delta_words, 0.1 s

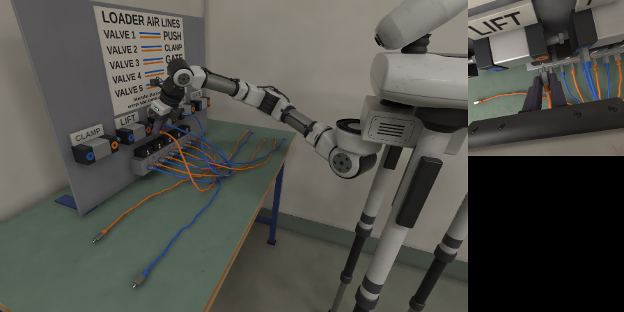R -257 295 800, -45 87 19, 39 0 92, 14. Base. Camera 503, 1 44 90, 100 -2 0

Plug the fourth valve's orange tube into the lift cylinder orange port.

R left 2 up 1 away 1 close 14 B500500500
